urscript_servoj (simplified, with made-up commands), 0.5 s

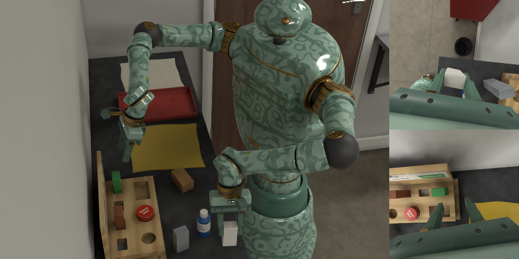R joints 114 21 -110 83 -118 88 -126, 605 -121 982, 29 -10 -95, -29 -96 1, 50. L joints 121 46 -126 110 108 -89 147, 502 292 928, 15 25 -96, 84 -54 -1, 40. Torso joints 290. Base. Camera 1139 990 2047, -46 -63 -63, -81 59 0
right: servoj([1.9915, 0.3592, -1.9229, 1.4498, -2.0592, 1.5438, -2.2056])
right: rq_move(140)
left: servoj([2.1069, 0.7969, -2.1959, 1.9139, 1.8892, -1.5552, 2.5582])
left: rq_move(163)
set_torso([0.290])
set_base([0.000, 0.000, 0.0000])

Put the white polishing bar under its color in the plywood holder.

left: servoj([2.1854, 0.7255, -2.0796, 1.8026, 2.0461, -1.6417, 2.2717])
left: rq_move(177)
set_base([0.000, 0.000, -0.0001])
